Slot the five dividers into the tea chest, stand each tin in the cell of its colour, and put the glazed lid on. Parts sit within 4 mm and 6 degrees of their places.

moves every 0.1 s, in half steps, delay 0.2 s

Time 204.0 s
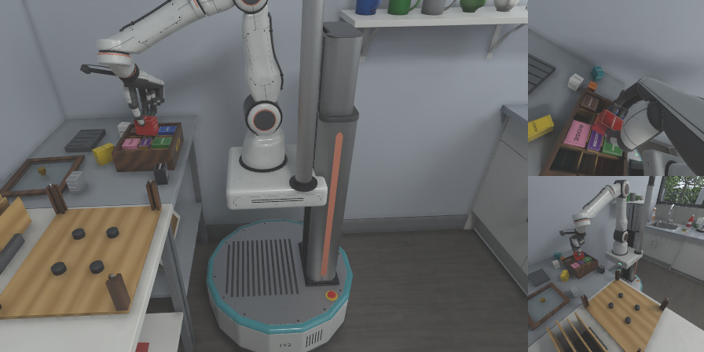C534 R399627540499600502516499599036t522538676i534594678m509594678r486560580l469559572e498527517

R532502452496486499500
R520500469496492499500
R508500487
hold
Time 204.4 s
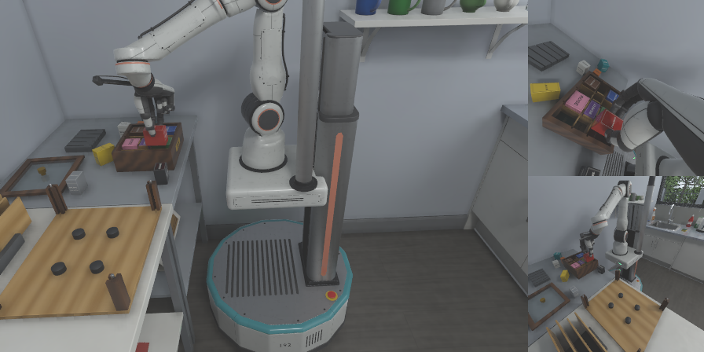C534 R411629523499600502499498600036t522538676i534594678m509594678r486560580l469559572e509527520

hold
hold
hold
hold
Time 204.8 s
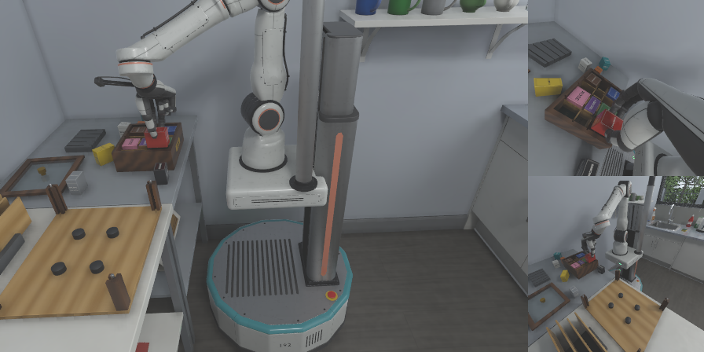C534 R413629520500600501497499600036t522538676i534594678m509594678r486560580l469559572e509527520

R498498500
hold
hold
R500502502500498500500
R500504502
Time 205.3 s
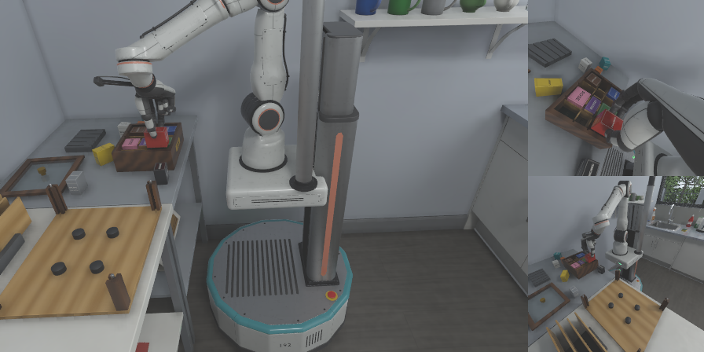C534 R412629520500600500497500600036t522538676i534594678m509594678r486560580l469559572e509527520

R500512500
R500520500
R502532502
R502536502
